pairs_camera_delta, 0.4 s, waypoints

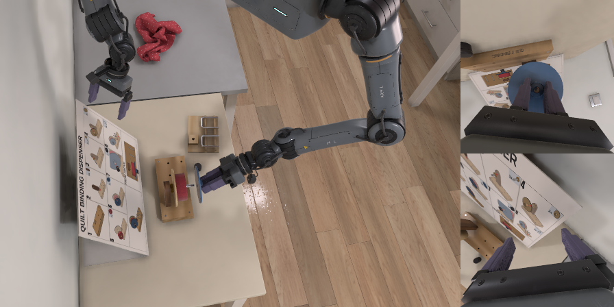R -370 -143 1275, -36 70 61, -86 -51 7, 94. L -79 96 1315, -88 46 12, 21 61 -77, 28. Base. Camera 1299, 9 -49 -87

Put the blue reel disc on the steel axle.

R: position x=+0 y=+0 z=+0 | L: position x=-8 y=+1 z=-2 grip=-28 | base forward=+0 left=+0 turn_left=+0.0
